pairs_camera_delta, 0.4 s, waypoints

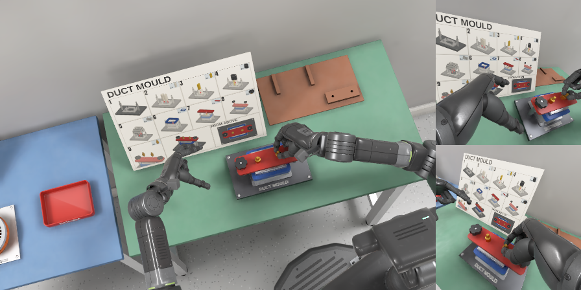R 169 17 1589, -37 49 79, -45 -84 31, 0, tips 16 36 124, 17 55 125, 7 44 72, -10 40 63, -21 39 57. L -46 60 1585, 78 3 62, 24 90 -35, 96, tips 15 11 123, 24 -102 125, 6 -105 125, -10 -40 66, -21 -39 59. Base. Camera 1641, -10 -34 -94

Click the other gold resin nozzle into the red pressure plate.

R: position x=+3 y=+1 z=+5 thumb thumb_x=+0 thumb_y=+5 thumb_z=-1 index index_x=+0 index_y=-6 index_z=-2 middle middle_x=+0 middle_y=+0 middle_z=-5 ring ring_x=+0 ring_y=+0 ring_z=-5 little little_x=+1 little_y=+1 little_z=-3 | L: position x=+0 y=+0 z=+0 rotation rx=-0.1 ry=-0.1 rz=+0.0 grip=-1 thumb thumb_x=+0 thumb_y=+0 thumb_z=+1 index index_x=-1 index_y=-1 index_z=-1 ring ring_x=+0 ring_y=+0 ring_z=+0 little little_x=+0 little_y=+0 little_z=+0 | base forward=+0 left=+0 turn_left=+0.0
